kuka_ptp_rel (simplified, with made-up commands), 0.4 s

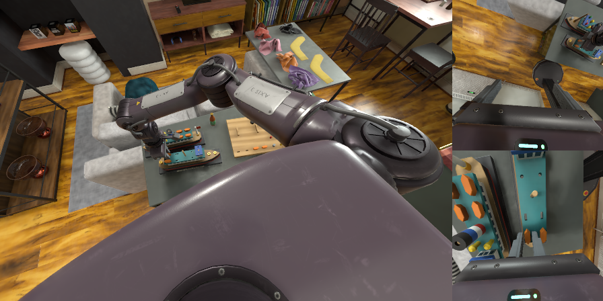R joints 80 -6 -110 58 -69 1 86, 491 55 104, -1 -1 -100, -94 35 1, 18. L joints 12 139 3 118 -77 50 120, 348 385 499, 0 0 -100, 0 -100 0, 110. Torso joints 873. Base. Head -31 65. Camera 108 -29 744, 36 -23 -90, -52 -85 0

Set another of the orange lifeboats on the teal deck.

R: PTP_REL {A1 1.07, A2 1.36, A3 1.09, A4 2.65, A5 -0.69, A6 -0.43, A7 0.94}
R: GRIP(23.7)
L: PTP_REL {A1 0.07, A2 0.00, A3 0.03, A4 0.08, A5 -0.02, A6 0.01, A7 0.05}
